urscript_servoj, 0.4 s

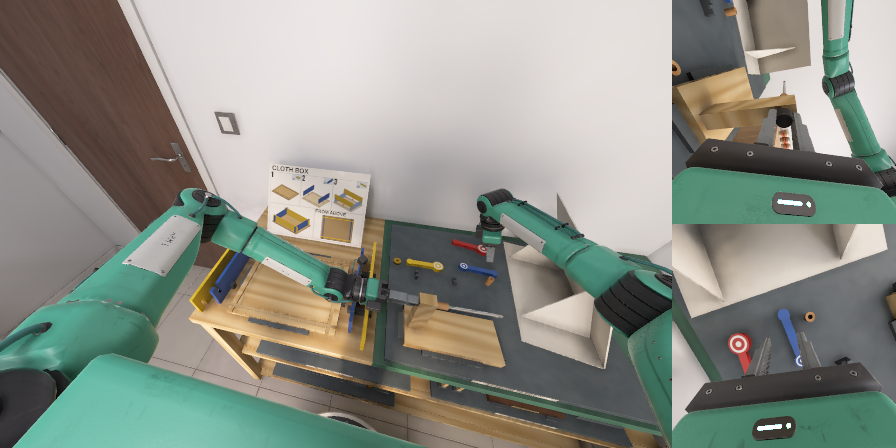R joints 72 31 -81 52 62 -93 -51, 738 -395 110, -10 -32 -94, -96 30 0, 38. L joints 78 24 -123 102 -115 -32 74, 462 -111 173, 0 -100 -3, -31 -3 95, 22. Torso joints 723. Base. Camera 138 17 719, 71 16 -69, 22 -98 0
servoj([1.2546, 0.5383, -1.4093, 0.9069, 1.0868, -1.6165, -0.8892]) # right
rq_move(167) # right
servoj([1.3555, 0.4268, -2.1535, 1.7875, -2.0149, -0.5631, 1.2915]) # left
rq_move(203) # left
set_torso([0.723])
set_base([0.000, 0.000, 0.0000])

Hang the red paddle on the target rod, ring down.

servoj([1.2544, 0.5368, -1.4093, 0.9033, 1.0869, -1.6153, -0.8909]) # right
servoj([1.3582, 0.4313, -2.1593, 1.8000, -2.0199, -0.5636, 1.2901]) # left
rq_move(254) # left
set_base([0.004, -0.006, 0.0096])
